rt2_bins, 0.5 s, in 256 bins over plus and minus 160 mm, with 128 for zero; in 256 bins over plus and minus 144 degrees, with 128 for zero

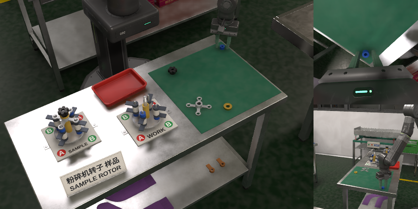R 453 267 730, -1 0 -100, -73 -69 1, 35. Base. Camera 1450 -664 1802, -59 35 -73, 54 84 -3

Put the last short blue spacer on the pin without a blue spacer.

0 128 128 125 128 128 128 222 128 128 128
